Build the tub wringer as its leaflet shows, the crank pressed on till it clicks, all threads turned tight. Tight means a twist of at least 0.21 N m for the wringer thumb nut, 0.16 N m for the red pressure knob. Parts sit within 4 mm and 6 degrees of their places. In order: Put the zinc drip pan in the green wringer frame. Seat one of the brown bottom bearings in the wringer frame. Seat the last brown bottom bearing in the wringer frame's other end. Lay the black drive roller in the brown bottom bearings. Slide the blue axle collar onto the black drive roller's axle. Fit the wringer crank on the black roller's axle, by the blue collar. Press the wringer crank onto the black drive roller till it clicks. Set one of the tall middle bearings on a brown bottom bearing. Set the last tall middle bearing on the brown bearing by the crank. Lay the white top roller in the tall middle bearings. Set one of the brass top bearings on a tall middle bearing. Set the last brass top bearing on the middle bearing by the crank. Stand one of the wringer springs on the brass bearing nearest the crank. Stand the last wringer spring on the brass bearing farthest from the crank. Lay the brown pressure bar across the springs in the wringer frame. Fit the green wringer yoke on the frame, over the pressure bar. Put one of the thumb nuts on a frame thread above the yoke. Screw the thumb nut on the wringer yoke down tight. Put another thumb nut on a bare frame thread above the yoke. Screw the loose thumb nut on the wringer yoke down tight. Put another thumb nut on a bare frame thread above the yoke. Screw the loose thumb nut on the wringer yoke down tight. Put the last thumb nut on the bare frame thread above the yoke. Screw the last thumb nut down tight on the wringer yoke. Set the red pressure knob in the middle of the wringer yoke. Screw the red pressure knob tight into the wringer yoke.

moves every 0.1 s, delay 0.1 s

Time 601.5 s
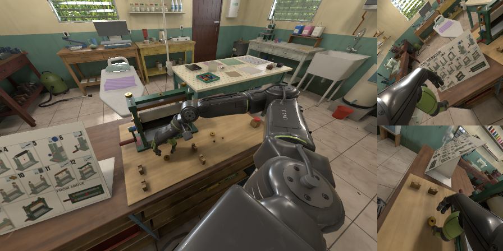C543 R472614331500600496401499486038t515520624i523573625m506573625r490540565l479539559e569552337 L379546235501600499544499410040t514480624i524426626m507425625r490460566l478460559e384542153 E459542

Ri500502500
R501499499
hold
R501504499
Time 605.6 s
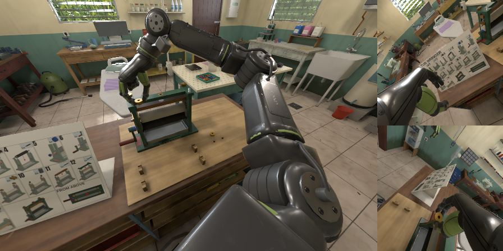C543 R452554345501600499408500461019t516532624i524566625m506566625r490543556l478542551e541530342 L379546235501600499544499410040t514480624i524426626m507425625r490460566l478460559e384542153 E459542

R479505517e472503500
R491508509501499501500e487505501
Re496503501
R502499500
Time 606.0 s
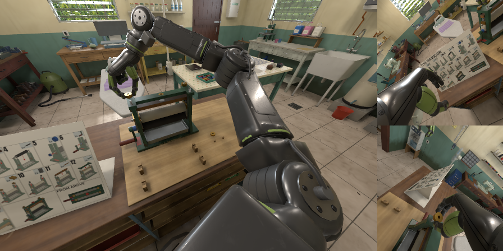C543 R442555352500600498410499457019t516532624i524566625m506566625r490543556l478542551e529530341 L379546235501600499544499410040t514480624i524426626m507425625r490460566l478460559e385542152 E459542

R502499500500500500500
hold
hold
R501504498502500500500
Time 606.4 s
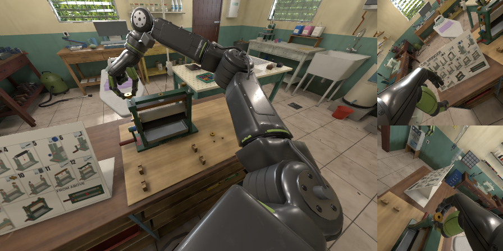C543 R442555353500600498410499457019t516532624i524566625m506566625r490543556l478542551e528530342 L379546235501600499544499410040t514480624i524426626m507425625r490460566l478460559e385542153 E459542

R502508497504500499500
R502508499
R502506500
R502504500
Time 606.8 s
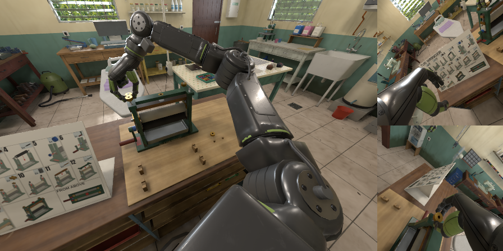C543 R442558352501600502410502457019t516532624i524566625m506566625r490543556l478542551e529530342 L379546235501600499544499410040t514480624i524426626m507425625r490460566l478460559e385542153 E459542

hold
hold
hold
hold
